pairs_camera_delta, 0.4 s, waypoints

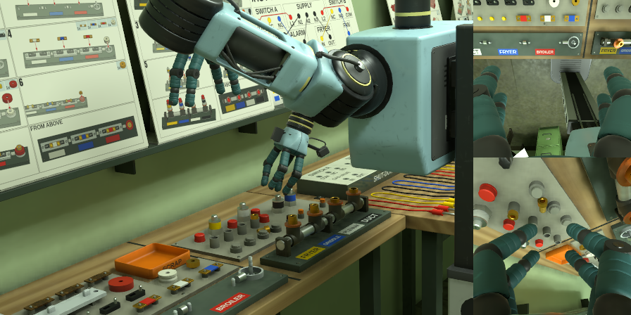R 90 62 1810, -38 93 -1, 31 11 -95, 32, tips 19 -24 131, 19 24 131, -19 24 131, -19 -24 131. L -56 -116 1415, 6 97 23, 60 -22 77, 112, tips 19 66 131, 19 -66 131, -19 -66 131, -19 66 131. Base. Camera 597, -5 -97 -23

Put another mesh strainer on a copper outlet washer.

R: position x=-31 y=+52 z=+15 rotation rx=+2.2 ry=-9.2 rz=+5.7 grip=-1 thumb thumb_x=+0 thumb_y=+0 thumb_z=+0 index index_x=+0 index_y=+0 index_z=+0 middle middle_x=+0 middle_y=+0 middle_z=+0 ring ring_x=+0 ring_y=+0 ring_z=+0 | L: position x=+0 y=+0 z=+0 | base forward=+0 left=+0 turn_left=+0.0
